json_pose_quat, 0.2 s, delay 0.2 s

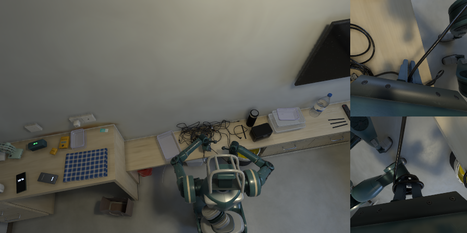R 311 -168 49, -34 10 -93, 86 -37 -35, 14. L 459 -18 16, -14 -31 -94, -91 41 0, 7. Base. Camera -318 226 1998, 51 2 -86, -8 -99 -7
{"right": {"position": [0.311, -0.168, 0.049], "rotation": [0.137, -0.820, -0.543, 0.118], "gripper": 0.014}, "left": {"position": [0.459, -0.018, 0.016], "rotation": [0.148, 0.534, -0.827, 0.095], "gripper": 0.007}, "base": [0.000, 0.000, 0.000]}

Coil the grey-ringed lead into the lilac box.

{"right": {"position": [0.256, -0.059, 0.103], "rotation": [0.411, -0.720, -0.555, 0.062], "gripper": 0.000}, "left": {"position": [0.461, -0.017, 0.016], "rotation": [0.162, 0.503, -0.844, 0.093], "gripper": 0.008}}
